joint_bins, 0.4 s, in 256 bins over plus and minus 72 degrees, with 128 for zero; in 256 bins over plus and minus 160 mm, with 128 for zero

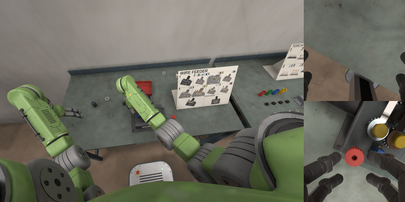R joints -32 7 47 49 134 129 -41, 490 62 126, 0 0 -100, -89 -45 0, 36, tips 19 -26 147, 18 26 146, -18 25 146, -18 -26 146. L joints 34 -19 80 52 121 147 -154, 419 424 203, 0 0 -100, 49 -87 0, 126, tips 18 74 147, 18 -74 147, -18 -74 147, -18 74 147. Torso joints 848. Base. Head -8 58. Camera 101 -8 830, 52 -8 -85, -14 -99 0

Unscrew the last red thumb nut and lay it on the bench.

129 135 118 133 126 130 182 72 128 128 128 128 128 128 128 128 128 128 128 128 128 128 128 128 128 128 128 255 128 128 128 128 128 128 128 128 128 128 128 128 128 128 128 128 128 128
